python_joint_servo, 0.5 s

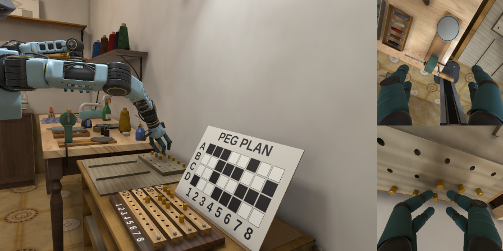R joints 92 48 -116 77 -104 47 139, 631 -340 76, 43 -8 -90, 18 98 0, 23, tips 19 -20 131, 19 20 131, -19 19 131, -19 -19 131. L joints 117 31 -97 89 -67 97 -32, 480 111 340, 0 0 -100, 0 -100 0, 112, tips 19 66 131, 19 -66 131, -19 -66 131, -19 66 131. Torso joints 663. Base. Camera -326 -1101 383, 83 54 -15, 55 -84 4
right.servo_j([1.598, 0.845, -2.020, 1.346, -1.821, 0.820, 2.432])
right.gripper.move(0.023)
right.move_thumb(0.019, -0.020, 0.131)
right.move_index(0.019, 0.020, 0.131)
right.move_middle(-0.019, 0.019, 0.131)
right.move_ring(-0.019, -0.019, 0.131)
left.servo_j([2.044, 0.536, -1.699, 1.545, -1.169, 1.697, -0.561])
left.gripper.move(0.112)
left.move_thumb(0.019, 0.066, 0.131)
left.move_index(0.019, -0.066, 0.131)
left.move_middle(-0.019, -0.066, 0.131)
left.move_ring(-0.019, 0.066, 0.131)
torso.move(0.663)
base.move(0.000, 0.000, 0.000)

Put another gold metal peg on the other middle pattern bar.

right.servo_j([1.548, 0.822, -2.025, 1.309, -1.841, 0.776, 2.446])
right.gripper.move(0.024)
right.move_index(0.019, 0.021, 0.131)
